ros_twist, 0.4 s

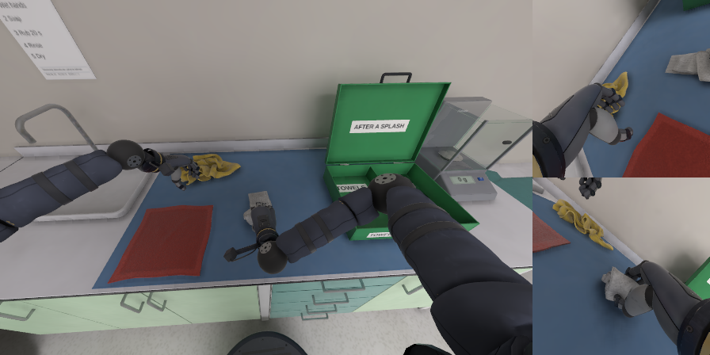R 498 -11 928, 49 4 -87, 87 7 49, 17, tips 16 38 121, 21 67 124, 4 72 124, -13 71 122, -28 74 109. L 611 219 1035, 6 -4 -100, -84 53 -8, 46, tips 15 -17 124, 21 -77 125, 4 -77 125, -12 -78 122, -28 -80 109. Base. Head -6 43. Camera 133 -8 1476, 73 -7 -68, -10 -100 0

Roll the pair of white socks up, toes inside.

right_twist: {linear: {x: -0.002, y: -0.001, z: -0.004}, angular: {x: 0.01, y: -0.23, z: 0.00}}
right_gripper: {position: 0.000}
right_thumb: {thumb_x: -0.001, thumb_y: 0.009, thumb_z: 0.001}
right_index: {index_x: -0.002, index_y: -0.012, index_z: 0.000}
right_middle: {middle_x: 0.000, middle_y: -0.013, middle_z: 0.000}
right_ring: {ring_x: 0.000, ring_y: -0.013, ring_z: 0.000}
right_little: {little_x: 0.002, little_y: -0.011, little_z: 0.000}
left_twist: {linear: {x: 0.000, y: 0.000, z: 0.000}, angular: {x: 0.00, y: 0.00, z: 0.00}}
left_gripper: {position: 0.045}
left_thumb: {thumb_x: 0.000, thumb_y: 0.000, thumb_z: 0.000}
left_index: {index_x: 0.000, index_y: 0.000, index_z: 0.000}
left_middle: {middle_x: 0.000, middle_y: 0.000, middle_z: 0.000}
left_ring: {ring_x: 0.000, ring_y: 0.000, ring_z: 0.000}
left_little: {little_x: 0.000, little_y: 0.000, little_z: 0.000}
cmd_vel: {linear: {x: 0.000, y: 0.000}, angular: {z: 0.000}}
head: {pan: 0.00, tilt: 0.00}
